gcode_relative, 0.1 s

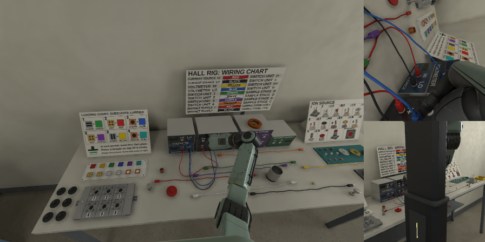R 261 648 126, -3 64 -77, -100 -1 3, 0, tips 19 42 149, 21 69 151, 8 54 75, -13 52 67. Base. Head 86 42. Camera 36 84 841, 5 74 -67, 100 -7 0

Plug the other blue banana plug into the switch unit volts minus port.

G91 G1 X1.4 Y1.6 Z0.3 A0.0 B0.0 C0.0 S0.5
